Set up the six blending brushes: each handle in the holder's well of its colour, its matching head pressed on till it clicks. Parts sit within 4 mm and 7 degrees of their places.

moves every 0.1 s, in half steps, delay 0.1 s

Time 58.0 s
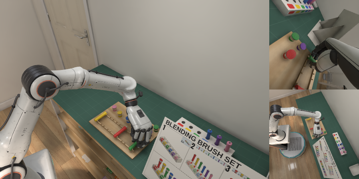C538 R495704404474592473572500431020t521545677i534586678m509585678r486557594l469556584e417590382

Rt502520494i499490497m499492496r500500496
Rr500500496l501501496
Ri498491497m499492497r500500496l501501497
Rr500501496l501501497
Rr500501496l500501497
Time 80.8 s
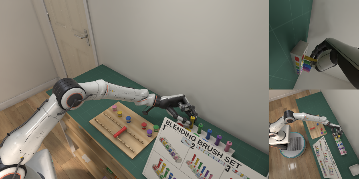C538 R567692426564534431574499568012t521551676i533584678m508584677r486561579l469559572e433611391

R498510499
R498508499
R498508499
R499508497
R499508497
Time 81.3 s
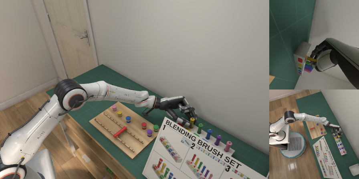C538 R567695426564534431574499568012t521551676i533584678m508584677r486561579l469559572e434612392

R498508499t502514496
R498506499t501507499i499496499m500497499
Rt501500500i500501500m500501500
Rt501499500i500502500
R499504497t501499500i500502500m500502500
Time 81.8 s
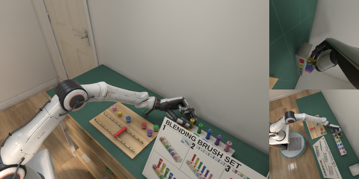C538 R567696427564534431574498568014t520550676i533584678m508585678r486561579l469559572e435613392

Rt501498500i500502500m500502500
R499498497t500497500i500504500m500504500
Rt500494500i500505500m500505500r500498506l501497504
Rt500495500m500503500r500498505l501496505
Rr500497510l500499506
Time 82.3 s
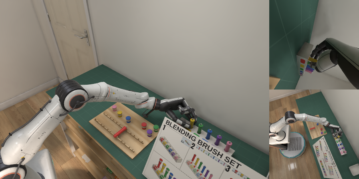C538 R567697426564534431574499568023t521546676i533589678m508590678r486560580l469558573e435614392

Rm501500500l501499504
Rr500500505
Ri501500500r500500503l501500502
Rr500500503l500500502
Rl500500502
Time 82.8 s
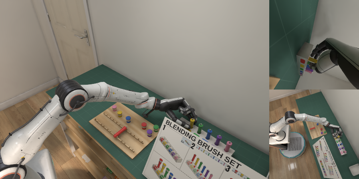C538 R567697426564534431574499568027t521542676i534591678m509591678r486558591l470556580e435614392

Rt501498500i500501500m500501500r500500502l500500503
R493492505
R482482513l501500502
R469474518497500505500
R459472515494498515500
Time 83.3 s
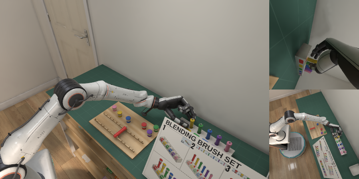C538 R564695429564534431574499568030t522541676i534592678m509592678r486558593l470556584e434612393

R452476507493494526500
R448482500493492532500
R445484499493490535500
R444484500495486536500
R444482500498484535500
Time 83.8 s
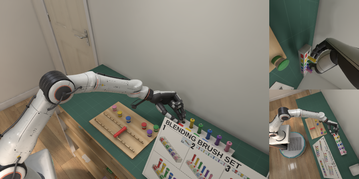C538 R550691431559545433565523573030t522540676i534592678m509592678r486558593l470556584e426601389

R443480498499482533500
R443480498501482534500
R444480496501482534500
R445484494501482534500
R444490491500484536500
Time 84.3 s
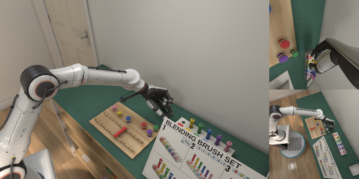C538 R534687431555561442541541582030t522540676i534592678m509592678r486558593l470556584e417589380

R444494491501484537500
R446496492502484535500
R448496491504484536500
R448496491506482537500
R448496491507482535500
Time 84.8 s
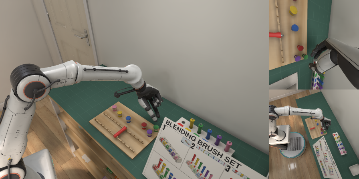C538 R517687430541578453508548587030t522540676i534592678m509592678r486558593l470556584e414584373

R448494491508484533500
R450494488508484533500
R451496486507482535500
R454498485505480534500
R451502486503480533500
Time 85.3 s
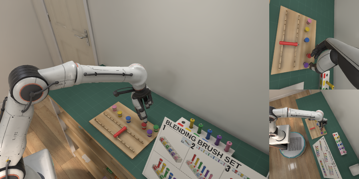C538 R503686428525590463481542589030t522540676i534592678m509592678r486558593l470556584e415583370

R451504486504480531500
R453504487504478531500
R455504486503478533500
R457506487503478533500
R456506489503478533500
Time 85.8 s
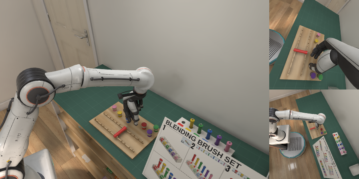C538 R489687426506595471452529583030t522540676i534592678m509592678r486558593l470556584e419586370

R458506490506480532500
R462506492507482530500
R468504493506484528500
R471506494505486525500
R475510496504490522500
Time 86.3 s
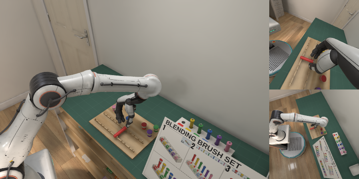C538 R477689425484596477432506573030t522540676i534592678m509592678r486558593l470556584e428593373

R484516496503494515500
R491522495501496507500
R495518497
R496506498499500502500
hold
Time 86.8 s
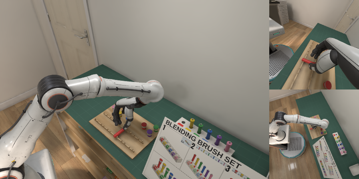C538 R475693424478595477429501570030t522540676i534592678m509592678r486558593l470556584e430596374

hold
R499516497
R497532496
R496540495
R497536496t500502500i500498500m500498500
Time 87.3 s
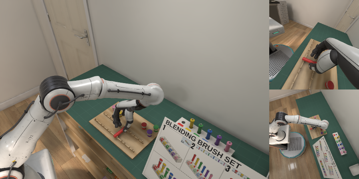C538 R474698424478595477429500570030t522540676i534592678m509592678r486558593l470556584e432597374

R496530498t500504500m500499500
R496520498503500499500t500502500m500499500
R497508496t500504499i500498499m500498499
Rt500499500i499500500m500499500
R500496500500500500500i500501500
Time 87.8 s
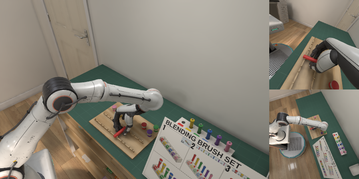C538 R474704424478595478429500570024t522544676i534589678m509590677r486558593l470556584e433599375

Rt499500501i500499501m500499501
Rt500503500i500496500m500496500
Rt500504500i500495500m500495500
Rt500505500i500494500m500495500
Ri500495500m500495500
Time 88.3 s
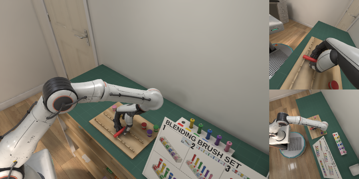C538 R474704424478595478429500570018t522546676i533586678m509586678r486558593l470556584e433599375

Rt500504500i500499500m500499500
Rt500503499i500497499m500498499
Rt501510497i499494498m499495498r500500497l500500498
Rt501516495i498490497m499492497r500500496l501500496
Rt501516495m499492496r500500496
Rt501516495i498490497m500491496r499500496l501501496
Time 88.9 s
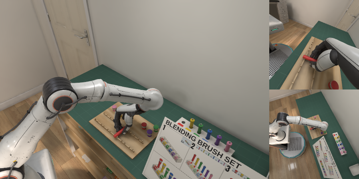C538 R474704424478595478429500570013t521550676i534583678m509583678r486557590l470556581e433599375

Rr499500496l501501496
Rr500500496
R499496497m499492497r500501496l500501497
R499484497t501515495i499491497r500501496l500501497
R501466498m499493497r500501496l500501497
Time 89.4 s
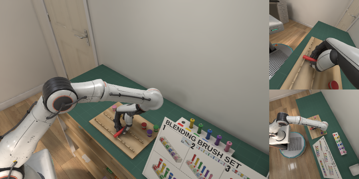C538 R474703424478595478429500570012t521550676i533583678m509583678r486558584l470557576e433599375

R505452498498502495500t501514496r500501497l500501497
R512448499495506488500i498492497r499501497
R523460503491512482500r499502498l500501498
R534474504490518475500
R540484505491520473500
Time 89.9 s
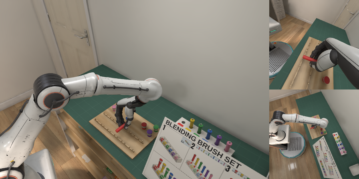C538 R480692424489596473436513576012t521549676i533583678m509583677r486560580l469559572e427592373

R539486507492520471500
R543486508493522470500
R542484510495522470500
R545484512495522470500
R547486513496522469500
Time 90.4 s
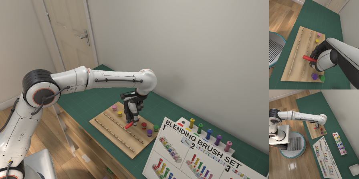C538 R492689426505594467457531585012t521549676i533583678m509583677r486560580l469559572e422588372

R547486513496520469500
R547486513494520468500
R549488514494520468500
R549492514494518468500
R551492510492518467500
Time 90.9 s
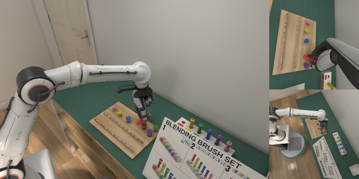C538 R506686430523588459486545588012t521549676i533582678m509583677r486560580l469559572e418586373

R549494509492518467500
R550494508492518467500
R548494507493516465500
R546494506495516466500
R546492506498516465500
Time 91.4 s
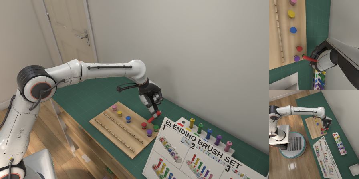C538 R522683432540574446519551584012t521549676i533582678m509583677r486560580l469559572e417587377

R549492505500516464500
R548494507500514464500t502515496m500494498r500502499
R546500506499514466500
R547504504499516466500
R546506501499518466500
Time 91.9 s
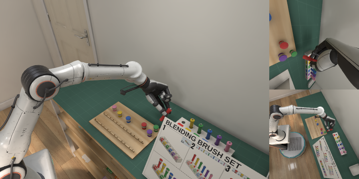C538 R535682433550562440544542579012t521549676i533583678m509583678r486561579l469559572e418590381

R547508500497518467500t502514496i499493498
R547506500497518467500t502513496
R547504500500516464500
R545502500500514464500t502512496i499493498m499494498
R542502501502514465500
